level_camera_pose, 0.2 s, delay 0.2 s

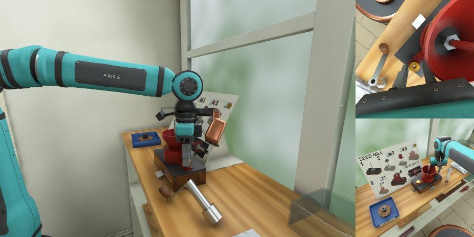R 21 248 530, -1 100 0, 17 0 99, 35. Camera 334, -1 22 98, 100 3 0
R505562382499600500517500599035

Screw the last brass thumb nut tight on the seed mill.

R505562382500600501426500568035
